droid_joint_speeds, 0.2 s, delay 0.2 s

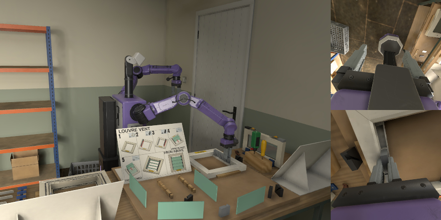R joints 123 22 -23 64 28 -67 -110, 545 -537 72, 1 -1 -100, -100 -3 -1, 15. L joints 152 20 39 76 4 -111 65, 519 184 372, 0 0 -100, 0 -100 0, 94. Torso joints 748. Base. Camera -460 -1753 708, 41 89 -22, 91 -41 3

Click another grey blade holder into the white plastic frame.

[0.18, -0.04, -0.05, 0.13, -0.03, -0.05, 0.02, 0.69, 0.08, 0.07, -0.01, 0.11, -0.03, 0.03, 0.00, 0.00, 0.001, 0.000, 0.000, 0.00]
